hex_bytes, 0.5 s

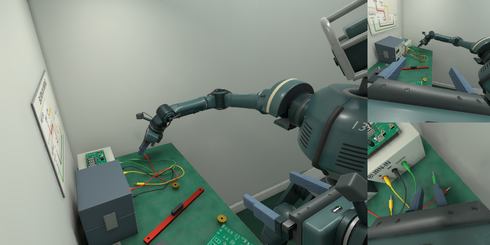R -198 515 803, -56 83 -1, -2 0 100, 26. L 164 287 305, -45 21 87, 88 -3 47, 110. Base. Camera 586, -1 43 90, 100 2 0

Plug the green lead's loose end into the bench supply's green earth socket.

7FE8C08147BC803845C26800800800800800800000800800800
